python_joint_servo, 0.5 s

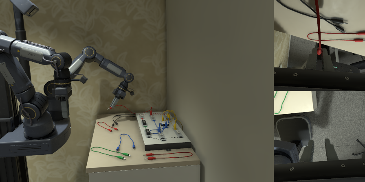R joints 11 -18 -13 115 -23 75 -18, 247 -390 1066, 0 0 -100, 0 -100 0, 25. L joints 14 44 6 78 -15 90 21, 431 271 919, -54 -18 -82, 33 -95 -1, 11. Torso joints 512. Base. Camera 463 -1474 1371, 8 98 -20, 100 -9 -3
right.servo_j([0.189, -0.306, -0.223, 2.013, -0.403, 1.301, -0.321])
right.gripper.move(0.025)
left.servo_j([0.241, 0.771, 0.101, 1.368, -0.263, 1.565, 0.366])
left.gripper.move(0.011)
torso.move(0.512)
base.move(0.000, 0.000, 0.000)

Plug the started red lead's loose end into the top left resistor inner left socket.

right.servo_j([0.189, -0.306, -0.222, 2.011, -0.403, 1.303, -0.321])
left.servo_j([0.125, 0.716, 0.125, 1.118, -0.315, 1.572, 0.498])
left.gripper.move(0.000)
